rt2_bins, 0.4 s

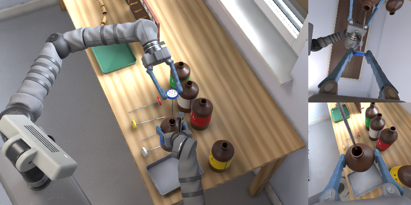R 536 48 242, 29 63 -72, 91 -42 0, 92. L 547 78 460, -18 -92 -35, 98 -18 -3, 43. Camera 59 -502 1641, 30 42 -86, 81 -58 0

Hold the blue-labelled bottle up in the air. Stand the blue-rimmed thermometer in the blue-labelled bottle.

0 128 128 128 128 128 128 86 125 122 81 129 128 128 187
